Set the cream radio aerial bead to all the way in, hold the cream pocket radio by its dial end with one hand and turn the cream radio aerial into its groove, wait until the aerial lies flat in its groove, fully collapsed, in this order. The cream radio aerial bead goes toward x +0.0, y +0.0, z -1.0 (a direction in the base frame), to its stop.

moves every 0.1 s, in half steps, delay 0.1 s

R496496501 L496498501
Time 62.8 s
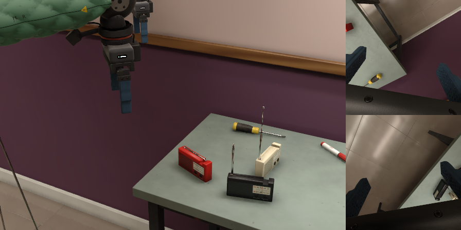C527 R474604475500600500473500596110e353563436 L474623645500600500473500596110e400527741

R496500501 L496500501
R496510501e518526499 L496510501e514522490
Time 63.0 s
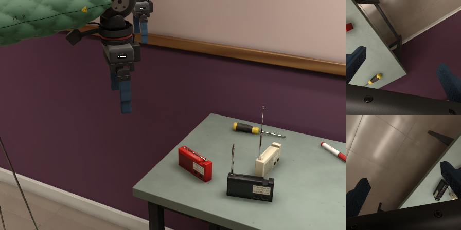C527 R474605475500600500473500596110e353563436 L473623645500600500473500596110e400527741

R496522501e518542499 L496524501e512536490
R497534503e518554499 L497536503e512548490
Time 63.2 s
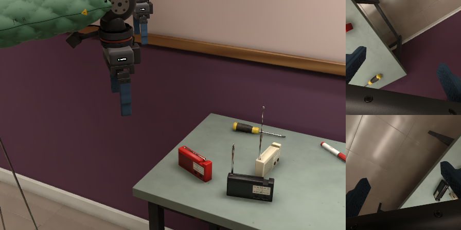C527 R473606475500600500473500596110e353564436 L473625645500600500473500596110e400528741

R497542503e516556499 L499544503e514552490
R496550501e516556499 L498550501e516556491
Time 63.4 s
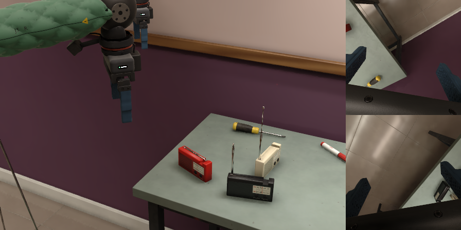C527 R474611475500600500473500596110e353568436 L473630645500600500473500596110e400532741

R496544501e516554499 L496546501e514554491
R496538501e516554499 L496540501e512550492
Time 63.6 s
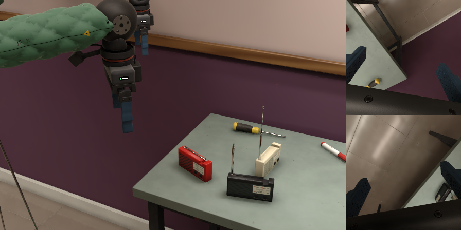C527 R474617475500600500473500596110e353573436 L474636645500600500473500596110e400537741

R494532502e516554499 L497534503e510548491
R494538502e518558499 L496538501e512552490
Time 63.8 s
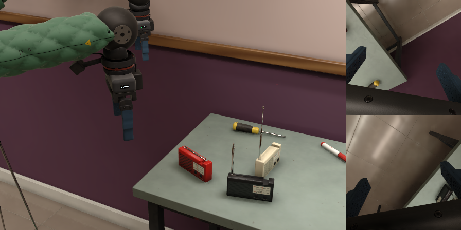C527 R473622475500600500473500596110e353579436 L474641645500600500473500596110e400544741

R496540501e518558499 L496540501e512552490
R498540501e518556499 L496540501e512552490
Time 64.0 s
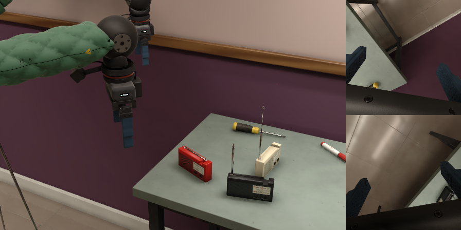C527 R473627475500600500473500596110e353584436 L473646645500600500473500596110e400549741

R498538501e518556499 L497538503e512552490
R497538503e516556499 L497540503e512552492
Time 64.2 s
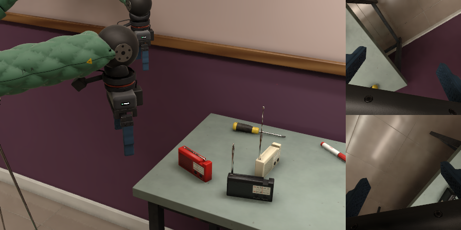C527 R474630475500600500473500596110e353586436 L473649645500600500473500596110e400551741

R497534503e516554499 L496536501e512550490
R496536501e516556499 L496538501e512550490
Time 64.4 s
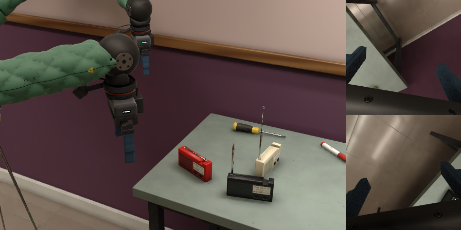C527 R474635475500600500473500596110e353591436 L473654645500600500473500596110e400556741

R496538501e516556499 L498540501e512550490
R496536501e516556499 L498536501e512550490
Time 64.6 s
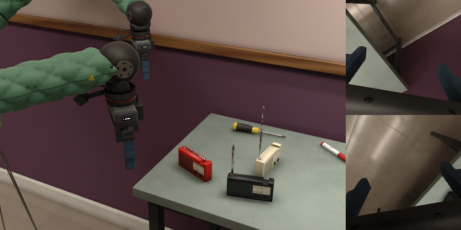C527 R473640475500600500473500596110e353598436 L473659645500600500473500596110e400562741

R496526501e518556499 L499526503e508544491
R496514501e518542499 L497514503e506530492
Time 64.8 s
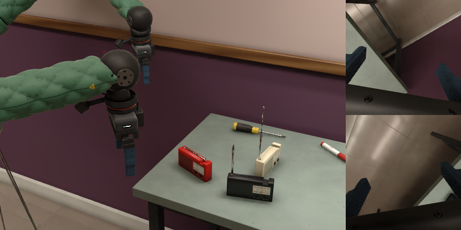C527 R473643475500600500473500596110e353600436 L473662645500600500473500596110e400565740

hold
L496496501
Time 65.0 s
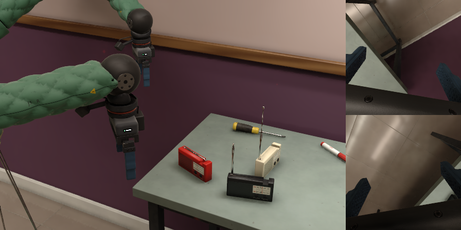C527 R474644475500600500473500596110e353604436 L474663645500600500473500596110e400567741

hold
hold
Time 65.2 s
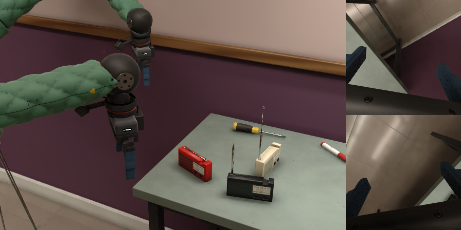C527 R473644475500600500473500596110e353603436 L473663645500600500473500596110e400567741

hold
R508518504506508498495 L514502491500498494495
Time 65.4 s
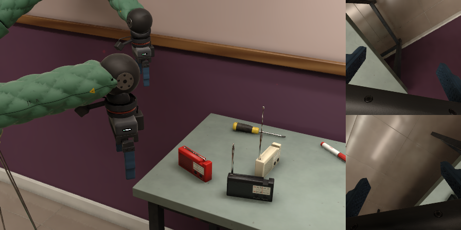C527 R473644475500600500473500596110e353603436 L473663645500600500473500596110e400567740

R517540507511516496485 L531506480502496487485
R529558512516522497500 L548510466502494480500
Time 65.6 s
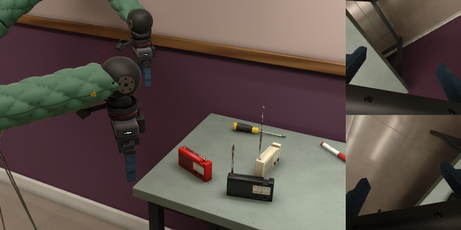C527 R475649476501600504479496598102e354605436 L477664643504600501471500596095e401567738

R539564517520528496483 L558512459499494477490
R544560526520532498500 L560514456492494475500e530510453
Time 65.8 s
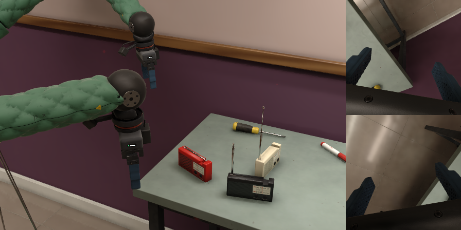C527 R480656477503599511489489599085e357608436 L483666638512599501469503595085e404567733

R545548536520534498490 L556514458488496474490e526512461
R547534544518534497500 L548512460486496475500
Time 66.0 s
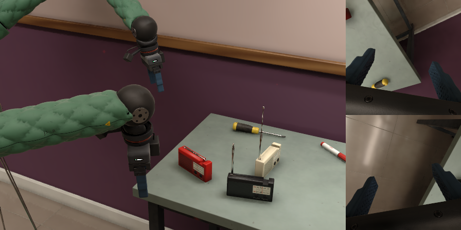C527 R485662480505598518501482598075e360613435 L490668633521598497468509594075e405567729

R548522548518534497490 L546512459482498476491
R552514553516534499500 L546510459478498477500
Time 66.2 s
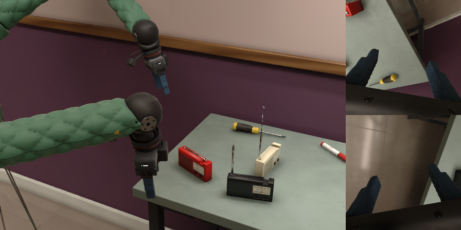C527 R491665485508597524513475596065e365618435 L495669628529595492468518593066e407569727

R553506557515534500490 L548512458477498480490
R557500562515536502500 L548512458478498482500e531536480
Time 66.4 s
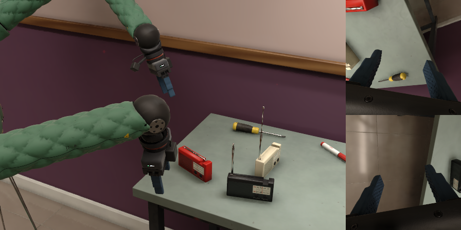C527 R495666490510596527522471593057e368622436 L499670625534593487469525592057e408570727

R558494566513538502491 L547514456476498482490e533538477
R558490566511536501500 L547510456474498485500
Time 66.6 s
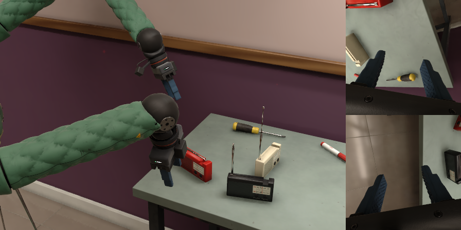C527 R504666498514594531538466586046e379637438 L506673619541588478470536588046e412574725

R559482570509538501490 L548512454472498485491
R560478572509538503500 L549512456473496487500
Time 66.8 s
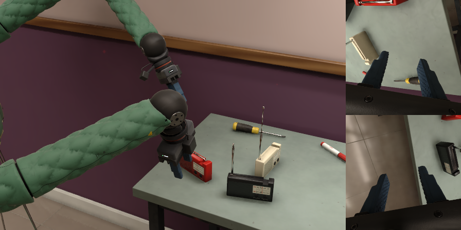C527 R509665503517593532547464580038e383643439 L510674615544585471471544585038e413576725

R558476572508536504490 L552514457473496487490
R560476573506538505500 L553512454472498490500e540564473
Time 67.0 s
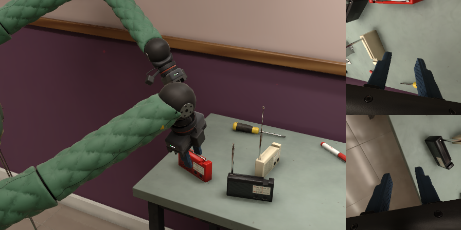C527 R516663510520592533559462572028e393654445 L516676610548580464472553580028e416581723

R560476572504538505491 L551512455472498490490e539566471
R559474570502538508500 L553512454472496490500
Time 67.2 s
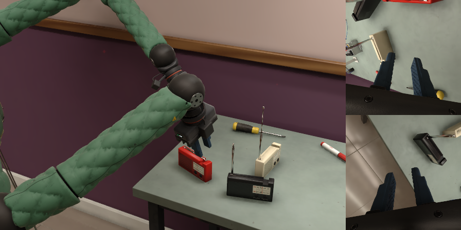C527 R525660520523592531572463559017e409664455 L523678604552573455474564573017e420588720

R557474568502536508491 L553514456472494492492
R559472570500538506500 L555514456471494494500
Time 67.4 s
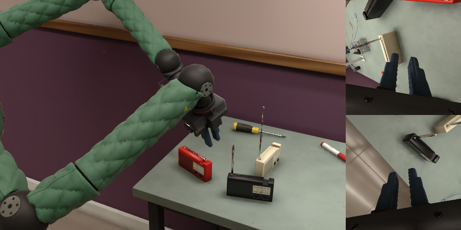C527 R531658527524593529580465548007e418667463 L529680599554567449474571565008e424594718

R558474566498538507493e586504582 L553514456473494494492
R558474566499538509500 L550514459473492494500
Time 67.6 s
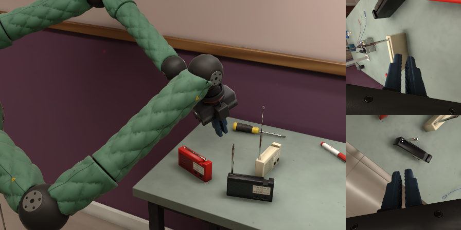C527 R538656534524594525587468537000e427667471 L536682594556561444474577558000e427601715

R556474564497536511500 L548510460472492496500
R553476563495536512500e575466579 L545510463472492496500e531620480
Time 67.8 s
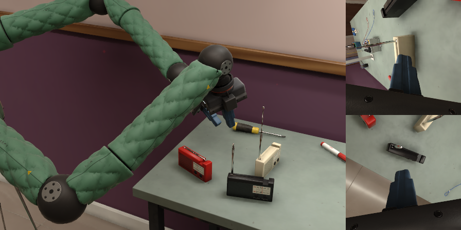C527 R543654539524595522592471527000e431666475 L540683591558556441473582551000e428604713

R552476561495536512500e565442568 L542510468473490494500e529636485
R552472559493536513500e562434573 L537512472473488494500e522640483
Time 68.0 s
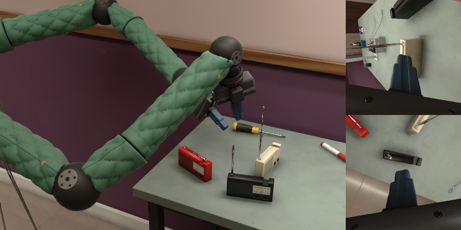C527 R551651548521597516597477512000e442659486 L547685585561548437473588540000e432621712

R550472560494534514500e563432581 L532506475473488494500e517638482
R550470560493534517500e561424590 L522504483473488494500e506652486
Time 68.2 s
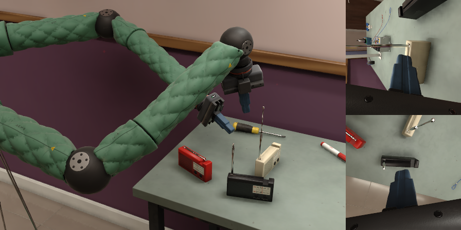C527 R555649553518598512598482503000e445656490 L550685583564542436473591533000e433628712

R547472559491532518500e556414594 L512502490475486493500
R542470556491528518500e552416601 L502496499476486491500
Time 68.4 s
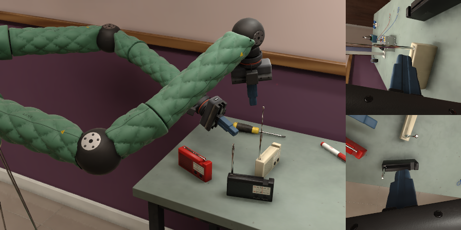C527 R562646561511599506599490489000e454642503 L553686581568533435474594521000e432651713

R536470548492526515500e549428604 L492494507480488489500
R528472537493520513500e538438595 L487490512485490492500
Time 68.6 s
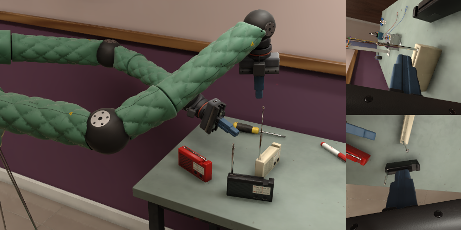C527 R566644564506600503598495481000e456638507 L553686581571528435475596514000e432659713

R519478528494514508500 L484490509487492493500
R506488513497506503500 L490492507
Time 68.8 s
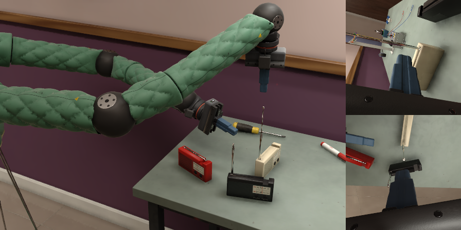C527 R569641569501600500596499474000e460629517 L551685582574522437478597508000e428675714

hold
R498498501500500500500
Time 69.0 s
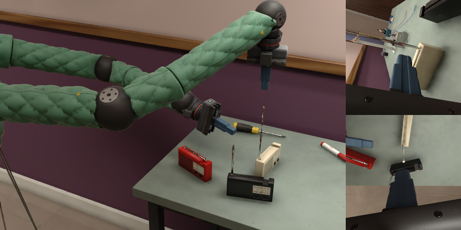C527 R570641569500600500596500473000e460628519 L551685583575521437478597507000e427677714

L496498501
hold
